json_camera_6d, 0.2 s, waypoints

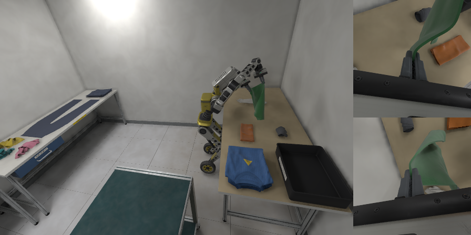R 802 -324 1527, 47 82 33, -83 29 47, 3. L 778 -289 1749, 52 84 -14, -81 43 -39, 3. Base. Camera 1913, -13 -83 -54
{"right": {"position": [0.802, -0.324, 1.527], "rotation": [-0.292, 0.497, -0.817, -0.830, 0.292, 0.474], "gripper": 0.003}, "left": {"position": [0.778, -0.289, 1.749], "rotation": [0.272, -0.317, -0.909, -0.811, 0.434, -0.394], "gripper": 0.003}, "base": [0.000, 0.000, 0.000]}

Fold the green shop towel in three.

{"right": {"position": [0.795, -0.321, 1.529], "rotation": [-0.268, 0.543, -0.796, -0.846, 0.263, 0.464], "gripper": 0.002}, "left": {"position": [0.780, -0.311, 1.755], "rotation": [0.226, -0.187, -0.956, -0.872, 0.400, -0.284], "gripper": 0.002}, "base": [0.000, 0.000, 0.000]}
